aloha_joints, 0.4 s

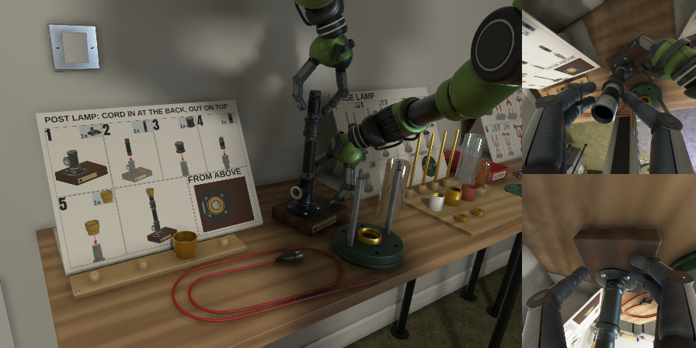R joints 17 20 44 68 -45 110, 612 -243 61, 11 41 -91, -94 -25 -23, 60, tips 0 -39 145, 12 38 146, -12 38 147. L joints -36 47 44 26 -85 103, 593 -179 281, 9 21 -97, -38 -90 -22, 37, tips 0 27 146, 12 -26 147, -12 -26 147. Torso joints 842. Base. Camera -97 335 451, 81 -46 -36, -48 -88 5
[-0.635, 0.825, 0.776, 0.459, -1.490, 1.797, 0.29, 0.000, 0.027, 0.146, 0.012, -0.026, 0.147, -0.012, -0.026, 0.147, 0.290, 0.357, 0.763, 1.192, -0.781, 1.925, 0.48, 0.000, -0.039, 0.145, 0.012, 0.038, 0.146, -0.012, 0.038, 0.147, 0.842, 0.000, 0.000, 0.000]

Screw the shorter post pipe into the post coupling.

[-0.638, 0.802, 0.819, 0.421, -1.380, 2.060, 0.29, 0.000, 0.027, 0.146, 0.012, -0.026, 0.147, -0.012, -0.026, 0.147, 0.295, 0.361, 0.724, 1.242, -0.779, 1.861, 0.56, 0.000, -0.039, 0.146, 0.012, 0.058, 0.147, -0.012, 0.038, 0.147, 0.841, 0.000, 0.000, 0.000]
